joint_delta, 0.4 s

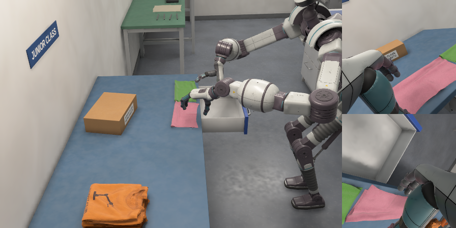R joints 86 25 -59 113 53 -76 -96, 726 103 918, 84 26 -48, -54 52 -66, 90, tips 21 3 153, 30 113 154, 5 113 155. L joints 86 69 -61 107 69 -37 24, 779 315 905, 18 -26 -95, -92 28 -25, 89, tips 21 -3 153, 30 -113 155, 6 -113 154. Torso joints 394. Base. Camera 835 2038 1892, 4 -86 -51, -100 -2 -4

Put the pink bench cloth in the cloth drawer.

R497457528459509468624501t500500500i500500500m500500500 L543444495417661426254499t500499500i500501500m500500500
